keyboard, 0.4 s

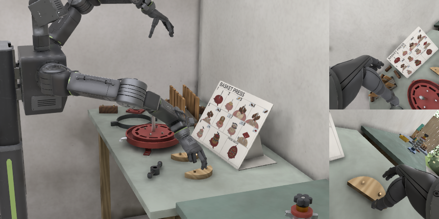R 133 789 1769, 16 98 11, 58 -1 -81, 66, tips 13 0 104, 20 78 105, 5 79 105, -8 34 55, -18 33 50. L -13 348 2139, 0 100 0, -95 0 -32, 81, tips 13 10 103, 18 -89 104, 3 -90 105, -11 -90 102, -24 -88 86. Base. Camera 847, 0 31 95, 100 -1 0

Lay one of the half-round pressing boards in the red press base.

R> d1 f6 s1 i1 x1
